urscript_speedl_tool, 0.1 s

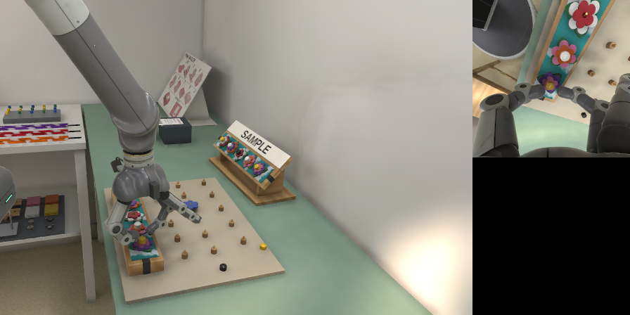R -169 514 776, 3 100 2, 74 -4 67, 20, tips 0 -23 158, 30 123 158, 0 20 160, -30 123 159. Base. Camera 585, 3 38 93, 100 -7 0

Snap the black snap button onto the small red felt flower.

speedl(in_tool([-0.088, 0.078, -0.023, 0.00, 0.00, 0.00]), a=5)
rq_move(222)
set_thumb([0.000, 0.000, 0.000])
set_index([0.000, -0.016, 0.012])
set_middle([0.000, 0.000, 0.000])
set_ring([0.000, 0.000, 0.000])
set_base([0.000, 0.000, 0.00])
